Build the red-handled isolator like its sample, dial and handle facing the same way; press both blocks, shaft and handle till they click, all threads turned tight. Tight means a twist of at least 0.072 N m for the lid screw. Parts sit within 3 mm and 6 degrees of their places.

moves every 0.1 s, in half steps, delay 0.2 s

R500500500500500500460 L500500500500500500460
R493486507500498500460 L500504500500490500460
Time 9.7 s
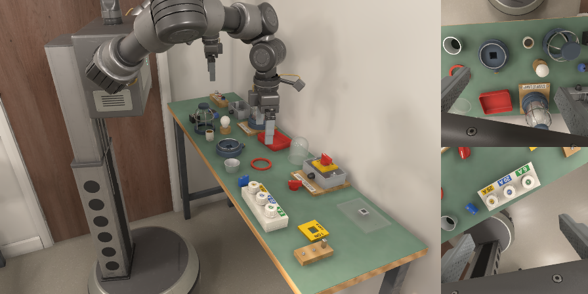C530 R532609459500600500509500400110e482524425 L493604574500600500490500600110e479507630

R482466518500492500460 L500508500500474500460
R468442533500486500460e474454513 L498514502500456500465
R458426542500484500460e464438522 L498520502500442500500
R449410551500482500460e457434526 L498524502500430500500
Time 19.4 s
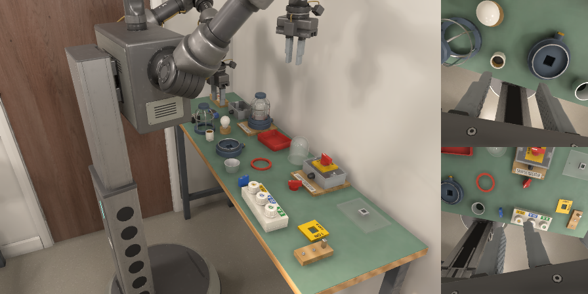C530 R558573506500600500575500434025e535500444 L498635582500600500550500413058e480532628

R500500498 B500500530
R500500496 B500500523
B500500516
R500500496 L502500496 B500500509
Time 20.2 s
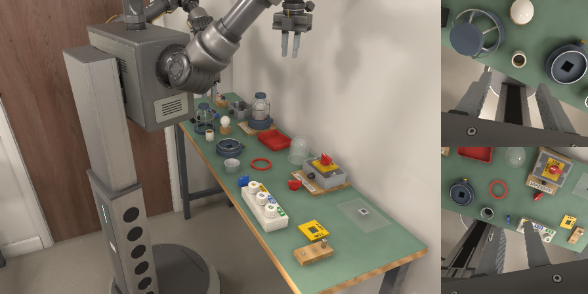C530 R558573522500600500583500444025e544500460 L489635590500600500560500420058e463532635

hold
L490498521500488500500
L477496544500472500500
L467494569500458500500
L459492582500450500500
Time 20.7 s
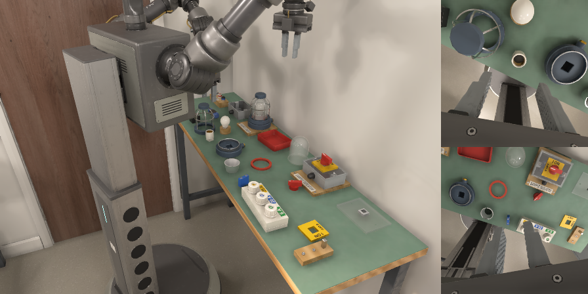C530 R558573522500600500583500444025e544500460 L488635591500600500562500422058e463532636

L452494598500442500500e411496567
L449498603500438500500e401500566
L452510598500440500500
L459528584500444500500
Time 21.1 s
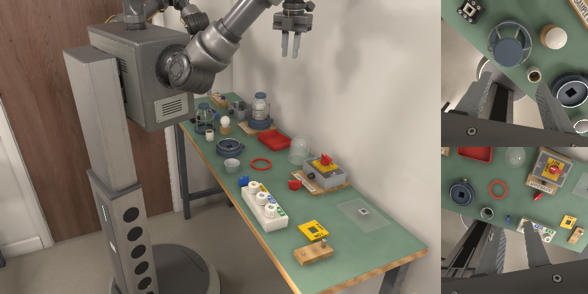C530 R558573522500600500583500444025e544500460 L480634607500600500585500447058e448532648

L467554571502444500500
L474576556502444502500
L482592538500444502500e487590533
L487596525500444500500e493594527
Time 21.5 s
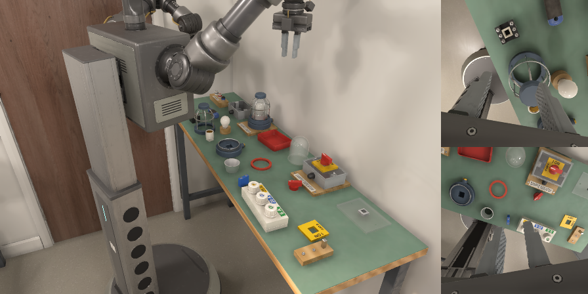C530 R558573522500600500583500444025e544500460 L471639625500600500599499487058e432538659

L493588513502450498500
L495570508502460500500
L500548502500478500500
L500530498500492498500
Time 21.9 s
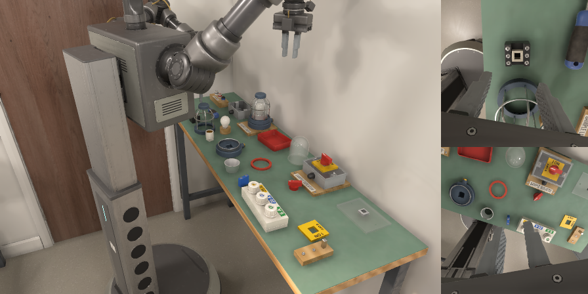C530 R558573522500600500583500444025e544500460 L468658631500600500597500526058e430556665

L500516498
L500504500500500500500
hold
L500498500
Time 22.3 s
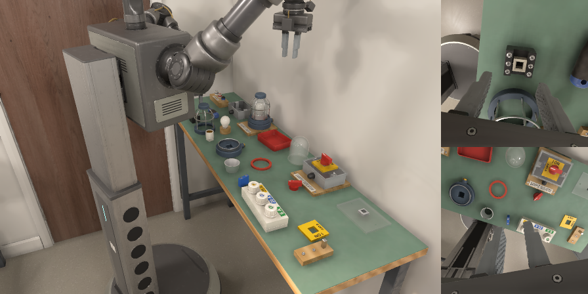C530 R558573522500600500583500444025e544500460 L468666631500600500593500536058e431562665

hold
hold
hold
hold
